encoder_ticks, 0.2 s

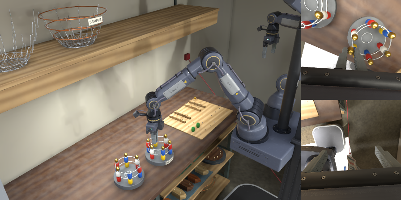R joints -17 -19 -22 103 -27 93 -6, 279 -376 378, 0 0 -100, 0 -100 0, 110. L joints 18 26 -36 88 3 55 -23, 372 548 161, 0 0 -100, 47 -88 0, 15. Torso joints 564. Base. Camera -429 1287 993, 65 -59 -48, -69 -73 -4
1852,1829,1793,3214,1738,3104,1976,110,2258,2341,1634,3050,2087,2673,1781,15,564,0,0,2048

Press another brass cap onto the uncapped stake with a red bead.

1852,1829,1793,3215,1738,3104,1977,110,2369,2391,1656,2942,2129,2714,1695,0,564,0,0,2048
